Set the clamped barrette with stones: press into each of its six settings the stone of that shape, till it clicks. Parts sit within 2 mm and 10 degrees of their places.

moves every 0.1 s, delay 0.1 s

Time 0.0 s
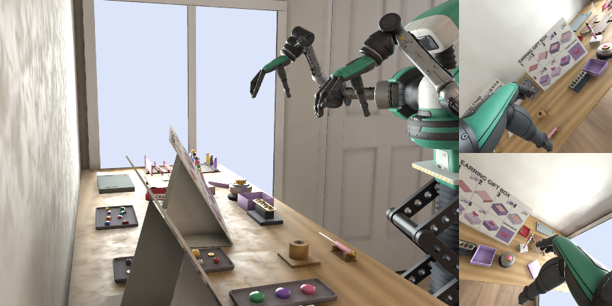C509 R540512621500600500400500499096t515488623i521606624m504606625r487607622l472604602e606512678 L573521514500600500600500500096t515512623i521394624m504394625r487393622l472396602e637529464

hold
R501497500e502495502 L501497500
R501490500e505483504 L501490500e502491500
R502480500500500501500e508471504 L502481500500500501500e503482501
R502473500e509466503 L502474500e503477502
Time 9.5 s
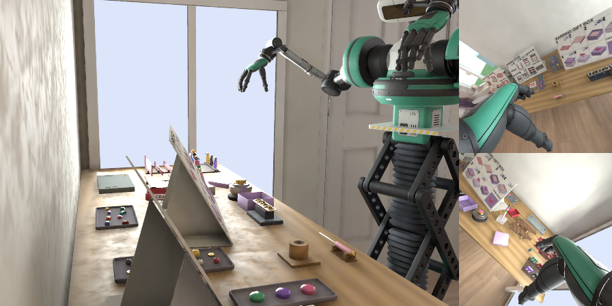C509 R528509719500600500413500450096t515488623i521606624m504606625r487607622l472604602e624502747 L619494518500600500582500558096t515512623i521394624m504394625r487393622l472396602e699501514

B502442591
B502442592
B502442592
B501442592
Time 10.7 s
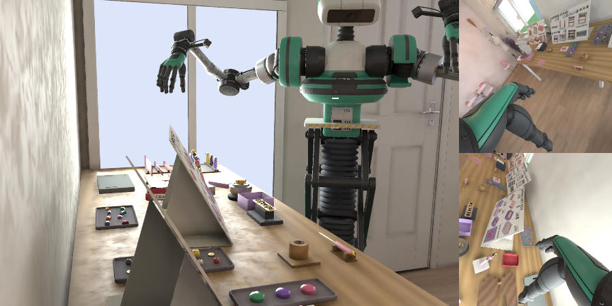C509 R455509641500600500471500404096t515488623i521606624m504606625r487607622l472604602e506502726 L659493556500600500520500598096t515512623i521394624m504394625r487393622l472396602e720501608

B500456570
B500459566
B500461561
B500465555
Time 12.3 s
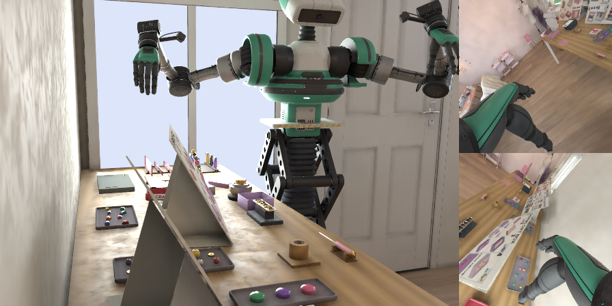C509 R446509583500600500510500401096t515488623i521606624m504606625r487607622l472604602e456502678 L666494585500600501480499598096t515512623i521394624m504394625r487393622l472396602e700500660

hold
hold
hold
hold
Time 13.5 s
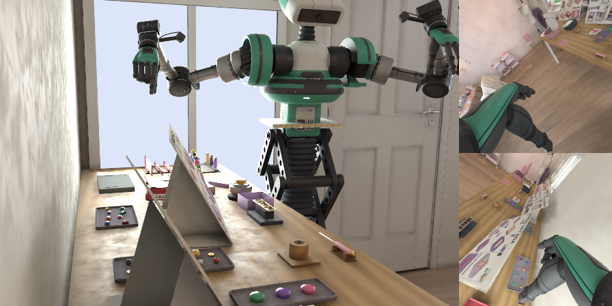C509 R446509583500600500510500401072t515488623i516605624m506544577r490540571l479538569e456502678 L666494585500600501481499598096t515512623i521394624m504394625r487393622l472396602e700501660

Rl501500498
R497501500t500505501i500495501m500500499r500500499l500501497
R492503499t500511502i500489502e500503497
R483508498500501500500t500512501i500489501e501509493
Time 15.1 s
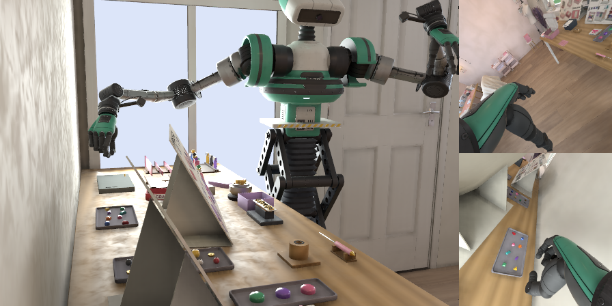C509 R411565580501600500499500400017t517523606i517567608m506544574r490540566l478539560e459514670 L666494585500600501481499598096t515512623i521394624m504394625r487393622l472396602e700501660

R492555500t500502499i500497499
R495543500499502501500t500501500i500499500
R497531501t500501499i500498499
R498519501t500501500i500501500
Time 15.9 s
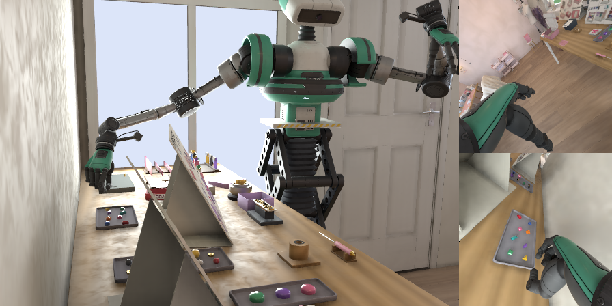C509 R408589580500600500497500400013t517527606i518566607m506544574r490540566l478539560e462522662 L666494585500600501481499598096t515512623i521394624m504394625r487393622l472396602e700501660

hold
hold
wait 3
R505507500500493500500t500504500i500496500
R510514500500485499500t501505499i501495499m500500499r500500499l501500499
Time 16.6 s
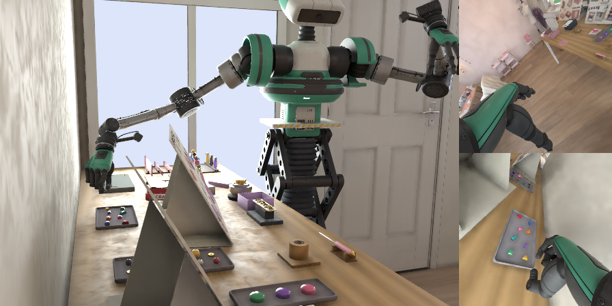C509 R408590580500600500497500400013t517527606i518566607m506544574r490540566l478539560e462522662 L666494585500600501481499598096t515512623i521394624m504394625r487393622l472396602e700501660

R513518500500481499500t500501500i500499500m499500500r499500500l501500500
R512517500500482500500t500501500i500498500m499500500
R508516500500488500500t501507497i501492496m500500498r500501498l500500498
R504515500t500501500i500500501m500500501r501500500l500500501
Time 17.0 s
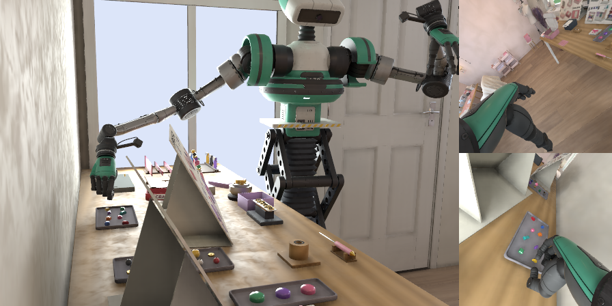C509 R412596580500600500519500402008t517531606i518563607m506544574r490540566l479539559e464523656 L666494585500600501481499598096t515512623i521394624m504394625r487393622l472396602e700501660

R501510500t501504499i501496499m500500499r500500499l500500499
R500506501t500497502i499503502m500500502r500500501l500500501
Rr500500501
Ri499503501
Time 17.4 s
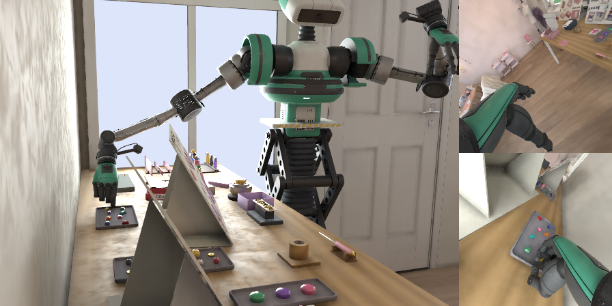C509 R413600580501600500524499403002t518535605i519559607m506543573r490540565l479539559e465524652 L666494585500600501481499598096t515512623i521394624m504394625r487393622l472396602e700501660

hold
hold
R501501499
R502502499
R502504498
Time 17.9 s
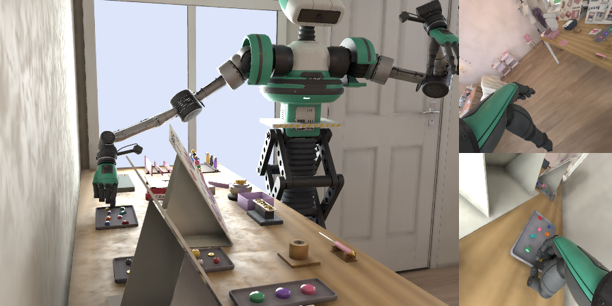C509 R413601580501600500524499403006t518532606i518562608m506544575r490540566l478539559e465524652 L666494585500600501480499598096t515512623i521394624m504394625r487393622l472396602e700501660

R501505499
R500504500
R500503500
R500503500
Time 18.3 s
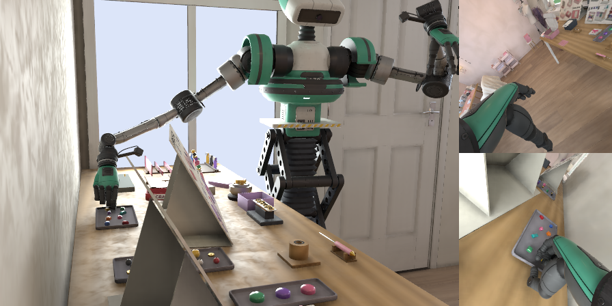C509 R414603580501600500524499403006t518532606i518562608m506544575r490540566l478539559e465525651 L666494585500600501481499598096t515512623i521394624m504394625r487393622l472396602e700501660

R500503500
R500500500
hold
Ri500501501
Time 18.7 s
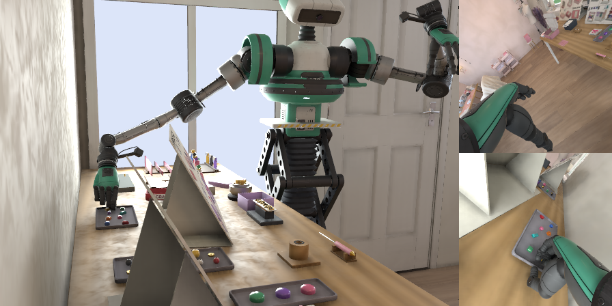C509 R414603579501600500524499403006t518532606i518562607m506544575r490540566l478539559e465525650 L666494585500600501481499598096t515512623i521394624m504394625r487393622l472396602e700501660

hold
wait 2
R501499502
R501499503t500502500i500498501
Rt500505500i500495500
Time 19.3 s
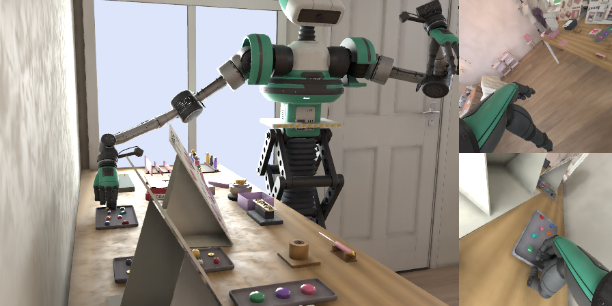C509 R414603580501600500524500403006t518532606i518562608m506544575r490540566l478539559e465525651 L666494585500600501481499598096t515512623i521394624m504394625r487393622l472396602e700501660

R500499500499500500500
Ri501495500
Ri501495500
Rt500496500i501495500
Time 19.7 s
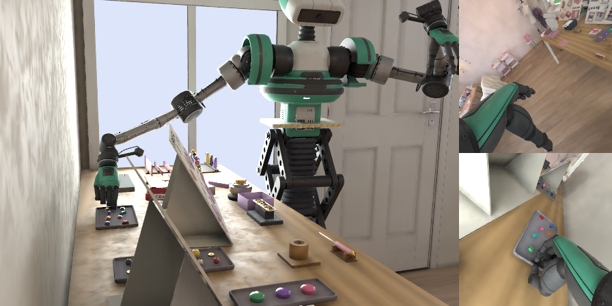C509 R414603580501600499523499403000t518536606i519557608m506543574r490540566l478539559e465525652 L666494585500600501481499598096t515512623i521394624m504394625r487393622l472396602e700501660

Rt500497500i500499500
Rt500502499i500498498m500500499r500500499l500500499
Rt500506498i500496497m500500497r500500497l501500497
Rt500501500i500498500m500501500r500500501l501500500
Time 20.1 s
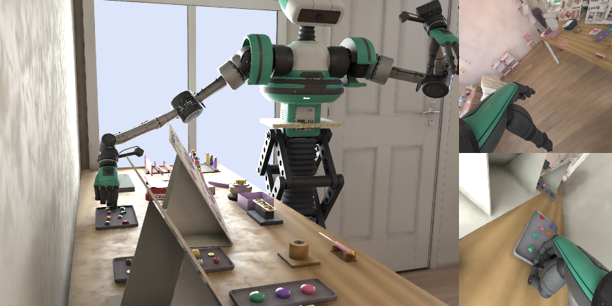C509 R414603580501600499524499403000t518536606i519553607m506543574r490540565l478539559e465525652 L666494585500600501481499598096t515512623i521394624m504394625r487393622l472396602e700501660

Ri500501501m500500501
Rt500501499i500499499m500500501r500500501l500500501
R500500501t501504498i501497498m500500497r500500497l500500498
Rt501506498i501495498
Rm500500497r500500497l501500497
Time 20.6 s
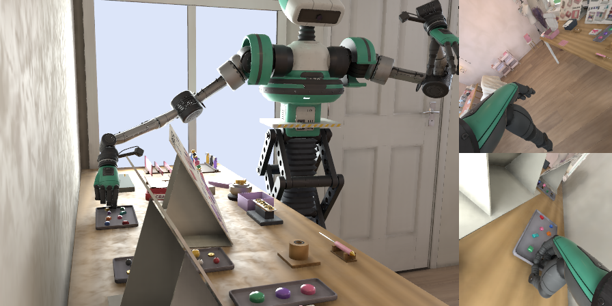C509 R414602580501600499524499403000t518537605i519553607m506544572r490540564l479539558e465525652 L666494585500600501481499598096t515512623i521394624m504394625r487393622l472396602e700501660

Rm500500497r500500497
Rm500500497r500500497l501501498
Rm500500497r500500497l500500498
Rm500500497r500500497l500500498
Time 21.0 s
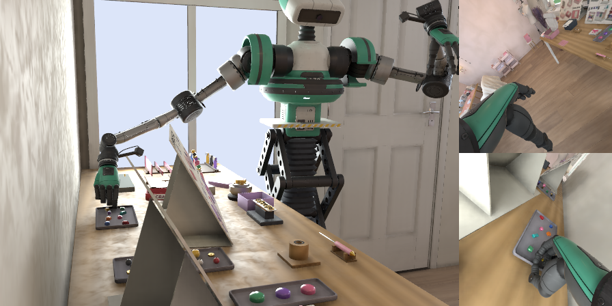C509 R414602580501600499524499403000t518538606i519553608m506544568r491540561l479540555e465525652 L666494585500600501481499598096t515512623i521394624m504394625r487393622l472396602e700501660

hold
R500501501t500504498m500500497r499501498l500501498
R499501503
R498501507
R497500512m500501498r500501499l500501499
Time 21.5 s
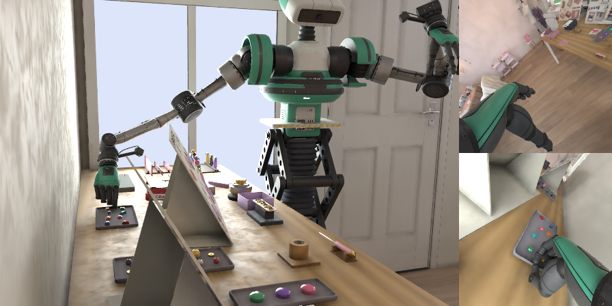C509 R414602580501600499524499403000t518538606i519553608m506544564r490540558l479540552e465525652 L666494585500600501480499598096t515512623i521394624m504394625r487393622l472396602e700501660

R495500516
R493500520
R492500523i501495497r500501499
R492500526
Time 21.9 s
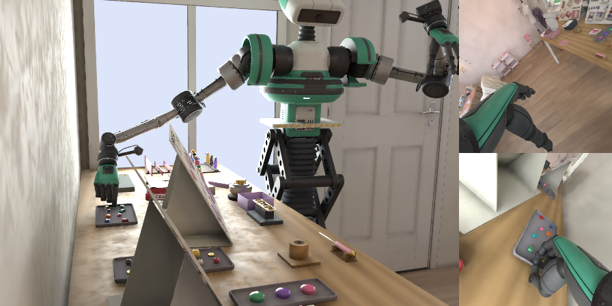C509 R412602586500600499524499403000t518538606i519553608m506545562r490541557l478541551e465525656 L666494585500600501481499598096t515512623i521394624m504394625r487393622l472396602e700501660

R492500528
R491500529
R491500530
R491500529
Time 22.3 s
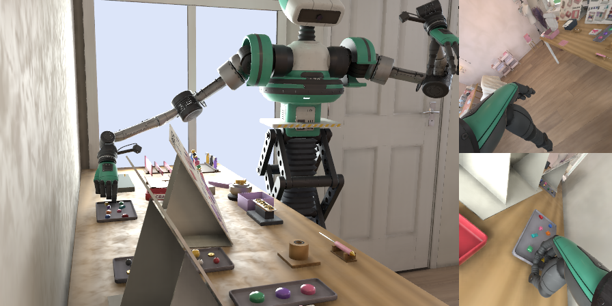C509 R409602597501600499524499403000t518538606i520552608m506545562r490542556l478541551e465525662 L666494585500600501481499598096t515512623i521394624m504394625r487393622l472396602e700501660

R492500527
R492500525
R493500522
R495500518
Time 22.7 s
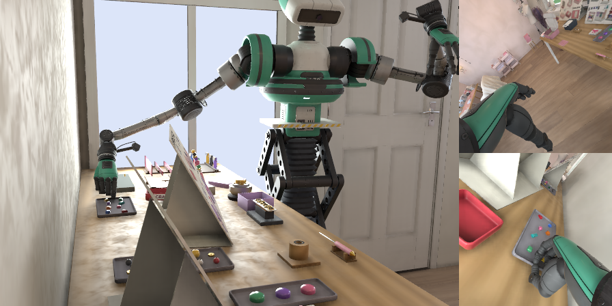C509 R405602608501600499524498403000t518538606i520552608m506545562r490542556l478541551e464524667 L666494585500600501481499598096t515512623i521394624m504394625r487393622l472396602e700501660

R496500513
R497500509
R498500506
hold
